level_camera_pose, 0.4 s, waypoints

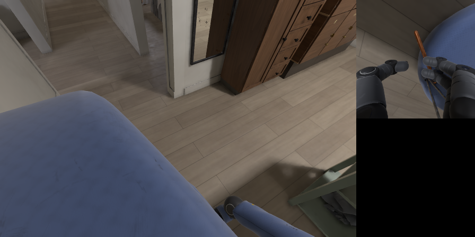R 181 1119 102, 0 100 0, -56 0 -83, 29, tips 0 -27 159, 15 25 160, -15 25 160. Base. Head 62 52. Camera 1366, 0 79 62, 100 0 0
R545780276500600500444500417029t500500500i500500500m500500500 B500500500 E500500

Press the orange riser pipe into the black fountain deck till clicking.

R546782270499600500483500401029t500500499
